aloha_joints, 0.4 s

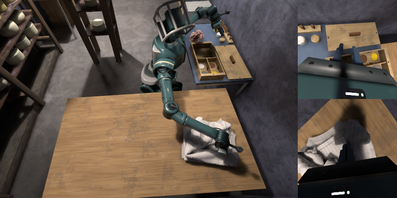R joints 108 74 -112 63 -81 62 -7, 529 -614 81, 44 -4 -90, -10 -100 0, 2. L joints 102 62 -56 128 -95 105 61, 409 248 296, 65 0 -76, -1 -100 0, 26. Torso joints 275. Base. Camera 156 -938 1060, -16 50 -85, 96 27 -3
[1.785, 1.077, -0.971, 2.233, -1.656, 1.831, 1.068, 0.24, 1.883, 1.299, -1.949, 1.104, -1.405, 1.083, -0.131, 0.02, 0.275, 0.000, 0.000, 0.000]

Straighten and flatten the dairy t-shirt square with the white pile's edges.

[1.784, 1.077, -0.971, 2.233, -1.656, 1.831, 1.068, 0.24, 1.865, 1.308, -1.953, 1.131, -1.410, 1.057, -0.111, 0.00, 0.275, 0.000, 0.000, 0.000]
